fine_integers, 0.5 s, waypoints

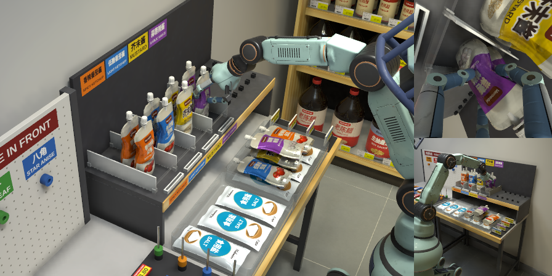R 667 -62 268, 62 2 -79, 79 4 62, 45, tips 0 -23 145, 29 14 147, -31 16 147. Base. Camera 9 1290 1214, 34 -72 -60, -89 -46 4
66740,-6249,26752,18023,18782,6368,4466,0,-2334,14517,2907,1444,14678,-3130,1609,14683,0,0,0

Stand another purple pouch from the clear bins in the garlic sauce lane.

66542,-6419,26457,18043,18794,6354,5596,0,-3664,14653,3107,1844,14678,-3030,1809,14683,6,-8,-1
